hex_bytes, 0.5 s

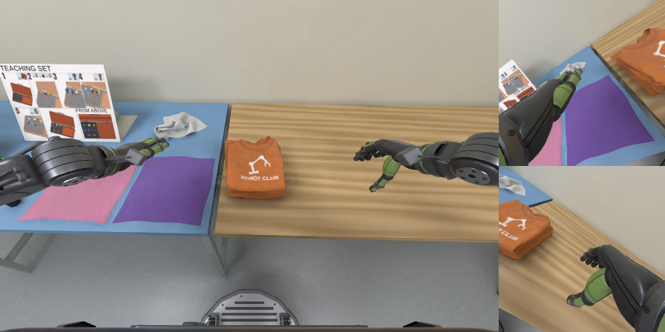R 307 403 318, -17 98 8, -6 -9 99, 80, tips 15 -1 124, 21 94 126, 4 94 125, -12 95 121, -27 94 107. L -260 424 332, 14 99 9, 1 9 -100, 29, tips 56 -104 74, 26 -143 97, 4 -153 102, -18 -145 98, -40 -123 85. Base. Head 0 50. Camera 591, 0 77 64, 100 0 0

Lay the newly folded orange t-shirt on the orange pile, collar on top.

done
